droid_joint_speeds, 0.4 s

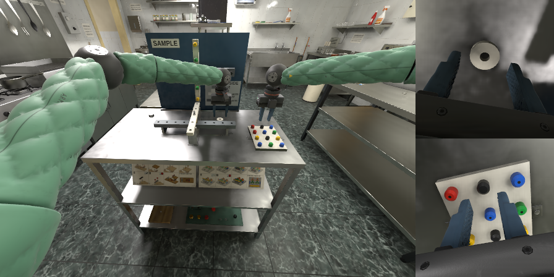R joints 122 47 -124 102 -71 77 -132, 787 -292 75, 0 0 -100, -3 -100 0, 32. L joints 107 12 -112 74 111 -77 54, 900 -71 39, 0 0 -100, 4 100 0, 58. Torso joints 536. Camera 151 -3 429, 79 1 -61, 1 -100 0

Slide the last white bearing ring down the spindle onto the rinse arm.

[0.00, 0.00, 0.00, 0.00, 0.00, 0.00, 0.00, 0.71, -0.06, 0.00, -0.01, 0.02, -0.06, 0.05, 0.04, 0.47, 0.000]
